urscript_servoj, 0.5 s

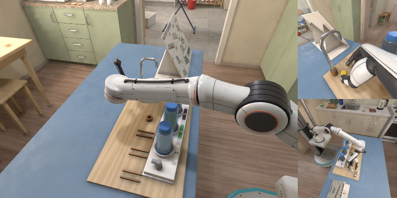R joints 10 60 47 -86 105 132, 759 -353 60, 34 -58 -75, -87 -50 -1, 24, tips 21 36 176, 21 99 178, 9 62 106, -14 57 94, -30 55 84. Torso joints 366. Base. Camera 543 294 606, 22 -72 -66, -96 -28 -2
servoj([0.1728, 1.0411, 0.8155, -1.4939, 1.8352, 2.2959])
rq_move(211)
set_thumb([0.021, 0.036, 0.176])
set_index([0.021, 0.099, 0.178])
set_middle([0.009, 0.062, 0.106])
set_ring([-0.014, 0.057, 0.094])
set_little([-0.030, 0.055, 0.084])
set_torso([0.366])
set_base([0.000, 0.000, 0.0000])

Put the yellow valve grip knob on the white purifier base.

servoj([0.1846, 1.1062, 0.7735, -1.4946, 1.7975, 2.3230])
rq_move(210)
set_thumb([0.021, 0.035, 0.176])
set_little([-0.031, 0.056, 0.084])
